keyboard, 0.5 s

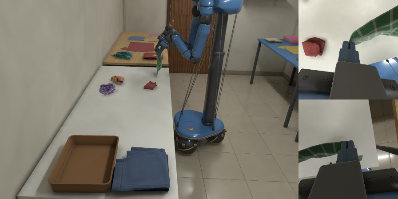R 91 690 2542, -51 86 2, 7 2 100, 2. L 106 701 2354, -51 86 2, 51 28 81, 2. Base. Camera 950, 1 45 89, 100 -2 0

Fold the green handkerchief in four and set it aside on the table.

R> a33 f26 w2 k1 l3 x2 L> a33 f24 l3 x1
